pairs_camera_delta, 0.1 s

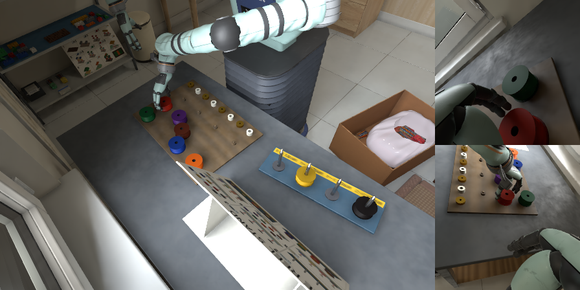R -321 -440 1112, 37 26 89, 5 95 -29, 81, tips 13 -10 103, 18 89 104, 3 90 105. L -206 -170 1050, 7 60 79, 34 -76 55, 66, tips 13 0 104, 20 -79 105, 6 -79 105. Base. Camera 1500, -7 -60 -80

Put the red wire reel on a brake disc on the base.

R: position x=+0 y=+0 z=+0 thumb thumb_x=+0 thumb_y=+0 thumb_z=+0 index index_x=+0 index_y=+0 index_z=+0 middle middle_x=+0 middle_y=+0 middle_z=+0 | L: position x=+1 y=+2 z=+4 rotation rx=+0.3 ry=-0.3 rz=+0.2 grip=+1 thumb thumb_x=+0 thumb_y=+0 thumb_z=+0 index index_x=+0 index_y=+0 index_z=+0 middle middle_x=+0 middle_y=-1 middle_z=+0 | base forward=+0 left=+0 turn_left=+0.0
